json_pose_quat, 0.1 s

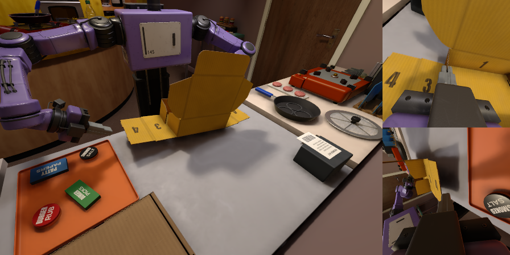R 465 -340 96, -7 80 -60, 10 -59 -80, 0. L 475 128 63, 87 -8 -49, 2 -98 19, 2. Base. Camera 981 -323 467, -68 40 -62, 49 87 4
{"right": {"position": [0.465, -0.340, 0.096], "rotation": [0.448, -0.892, -0.059, 0.010], "gripper": 0.000}, "left": {"position": [0.475, 0.128, 0.063], "rotation": [0.077, 0.861, 0.057, 0.499], "gripper": 0.002}, "base": [0.000, 0.000, 0.000]}

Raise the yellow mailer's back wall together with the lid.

{"right": {"position": [0.466, -0.320, 0.055], "rotation": [0.461, -0.887, -0.021, 0.008]}, "left": {"position": [0.474, 0.128, 0.059], "rotation": [0.080, 0.864, 0.059, 0.494], "gripper": 0.000}}
